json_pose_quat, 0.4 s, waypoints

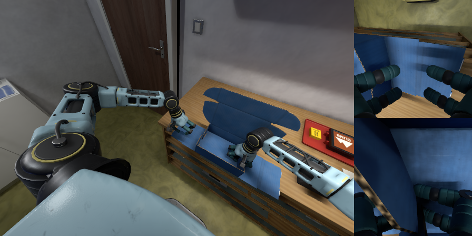R 487 -85 812, -1 0 -100, 1 100 0, 0, tips 19 -6 107, 19 7 106, -19 14 105, -19 -2 104. L 445 212 881, 9 -34 -94, 0 94 -34, 32, tips 19 24 109, 19 -24 109, -19 -23 109, -19 23 108. Base. Camera 115 44 1423, 54 36 -76, 56 -83 0
{"right": {"position": [0.487, -0.085, 0.812], "rotation": [0.003, -0.003, -1.000, -0.001], "gripper": 0.000, "thumb": [0.019, -0.006, 0.107], "index": [0.019, 0.007, 0.106], "middle": [-0.019, 0.014, 0.105], "ring": [-0.019, -0.002, 0.104]}, "left": {"position": [0.445, 0.212, 0.881], "rotation": [0.045, -0.007, 0.984, -0.172], "gripper": 0.032, "thumb": [0.019, 0.024, 0.109], "index": [0.019, -0.024, 0.109], "middle": [-0.019, -0.023, 0.109], "ring": [-0.019, 0.023, 0.108]}, "base": [0.000, 0.000, 0.000]}

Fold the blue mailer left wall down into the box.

{"right": {"position": [0.486, -0.084, 0.803], "rotation": [0.003, -0.003, -1.000, 0.000], "thumb": [0.019, 0.000, 0.104], "index": [0.019, -0.001, 0.102], "middle": [-0.019, 0.010, 0.104], "ring": [-0.019, 0.000, 0.103]}, "left": {"position": [0.409, 0.313, 0.806], "rotation": [0.036, -0.004, 0.967, -0.252], "thumb": [0.019, 0.025, 0.108], "ring": [-0.019, 0.024, 0.109]}}
